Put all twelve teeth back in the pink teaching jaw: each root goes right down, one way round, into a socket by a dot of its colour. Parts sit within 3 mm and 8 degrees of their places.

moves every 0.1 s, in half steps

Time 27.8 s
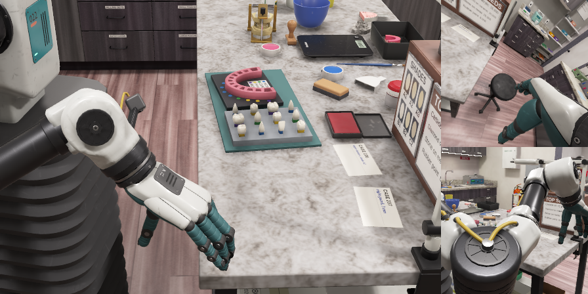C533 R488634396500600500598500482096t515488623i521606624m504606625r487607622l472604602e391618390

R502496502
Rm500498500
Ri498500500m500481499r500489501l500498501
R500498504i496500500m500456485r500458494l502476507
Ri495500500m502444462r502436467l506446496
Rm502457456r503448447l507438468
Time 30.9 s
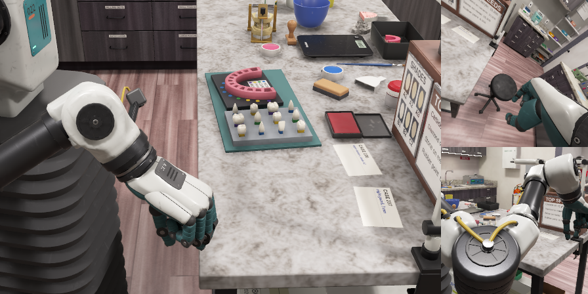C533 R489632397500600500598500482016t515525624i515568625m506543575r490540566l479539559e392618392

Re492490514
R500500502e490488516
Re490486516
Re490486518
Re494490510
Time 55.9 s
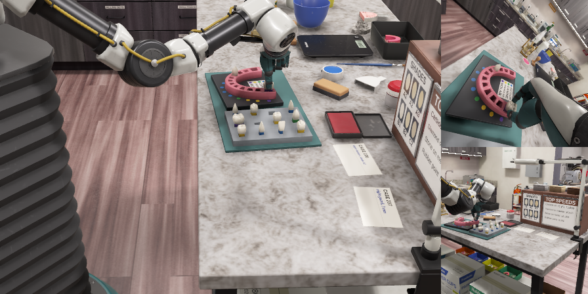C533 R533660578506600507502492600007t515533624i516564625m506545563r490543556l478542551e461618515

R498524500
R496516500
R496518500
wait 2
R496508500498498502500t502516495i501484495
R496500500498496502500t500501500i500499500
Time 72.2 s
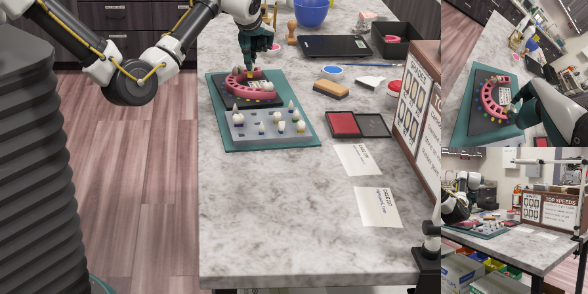C533 R521646579506600500532499595006t515531624i516559625m507545563r489543556l478542550e453627510

R498500510500492500500
R498504502500498500500
R498504500
hold
hold
hold
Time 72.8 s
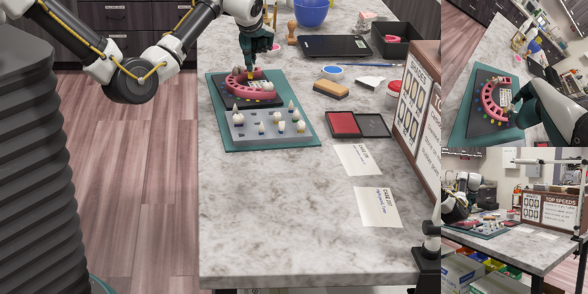C533 R521648580506600500530499595006t515531624i516559625m507545563r489543556l478542550e453627512

hold
hold
R496494496
hold
hold
hold
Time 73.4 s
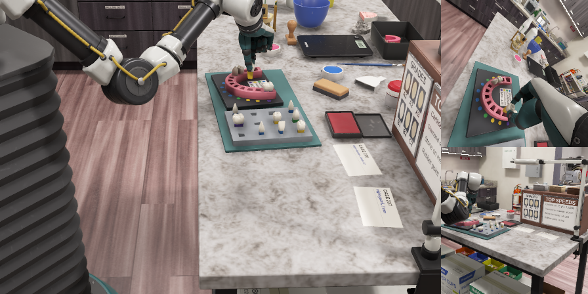C533 R521647579506600500530499595006t515531624i516559625m507545563r489543556l478542550e453627512

R496506500502498498500
R496516500506498496500
R496526498506498496500
R496528498
R496526500
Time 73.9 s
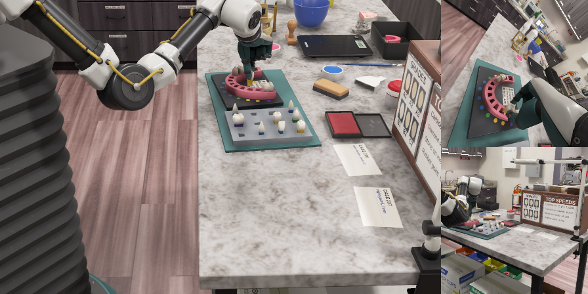C533 R521653579508600503529495596006t515531624i516559625m507545563r489543556l478542550e451629509

R498518502
R498512500
R496508500
R496502500
hold
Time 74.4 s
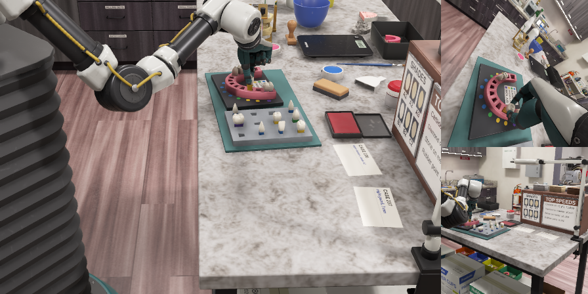C533 R521656579508600503529495596006t515531624i516559625m507545563r489543556l478542550e450630509

R498498500
hold
hold
hold
R496502500500502498500t502518495i503483494l501500501
R496506500500504498500t503528489i505473487r500500501
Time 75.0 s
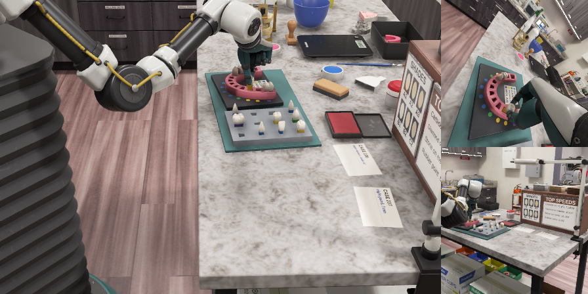C533 R521657579508600503529495595006t515531624i516559625m507545563r489543556l478542551e450630509

R496514500t504532486i506469484
R498520500t504532486i506468484
R498524500r500500499
R498524500i506468483
R498518500
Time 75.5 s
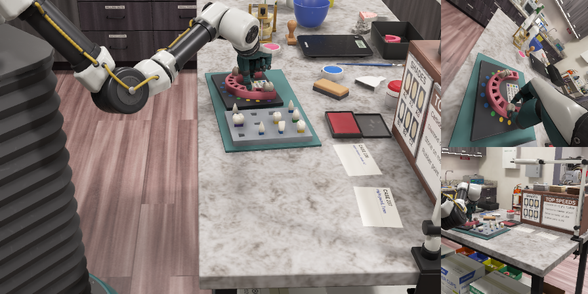C533 R521661579509600503531494595005t515532624i516559625m507545563r490543556l478542551e448631509

R498518500
R498518500
hold
hold
R498510500498498504500t503517495i503483494
R496502500498496502500t500501500i500499500
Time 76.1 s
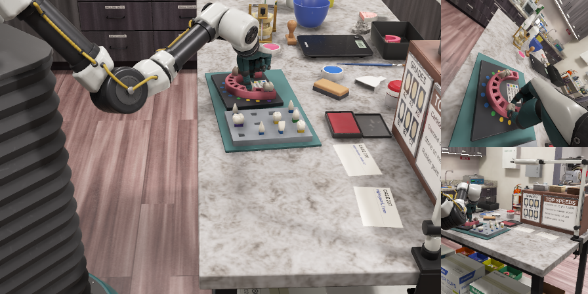C533 R521661579509600503530494595005t514532624i516559625m507545563r490543556l478542551e449631509

R498498500t500498500i500502500
R498494500t500496500i500504500
R498486500t500492499i499509499m500500502r500499502l500499501
R496476500500498500500t501491500i500510499m500499505r500500504l500500503
R496462500t501496501i500506500m500499504r500499503l500499504
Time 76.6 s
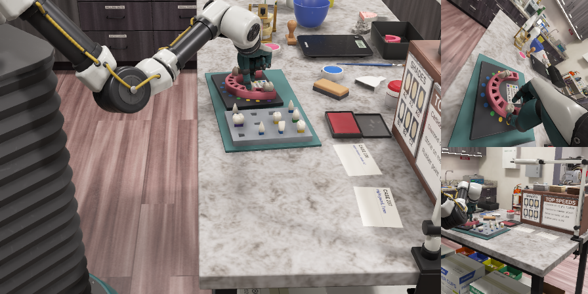C533 R521659579508600503528495596017t514524624i515568625m507544565r490542558l478541552e449630509

R500454494t501500501i500501500m499499507r500498506
R512464476500496500500t500503500m499500506r500498505l501497504
R528482454500490500500t500502500i500498500m499500506r500500503l501498503
R546494424500482502500m500500502r500500502l501499503
R558496404500476502500m500500502r500500502
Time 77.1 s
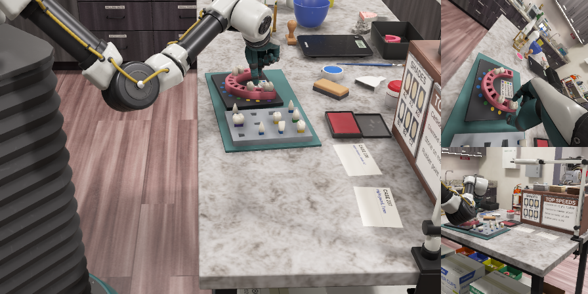C533 R526653570508600503521495598017t515525624i515569625m506543573r490541564l479539558e456624500

R564496392500476502500l500500502
R564494392502476502500
R564494396500476502500r500500501
R560494404500476500500
R546498422500480500500
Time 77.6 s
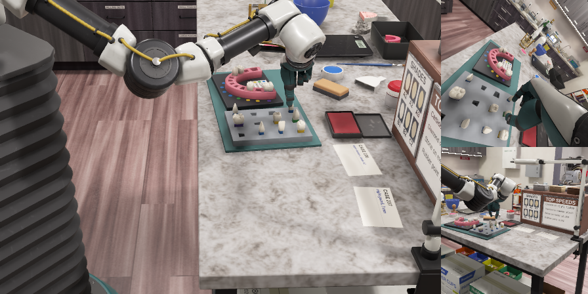C533 R543653543505600505500495600016t515525624i515569625m506543574r490540566l478539560e468608491

R534502440500486500500
R518506464500492500500
R506508482498496500500
R498508494498498500500
R496506500
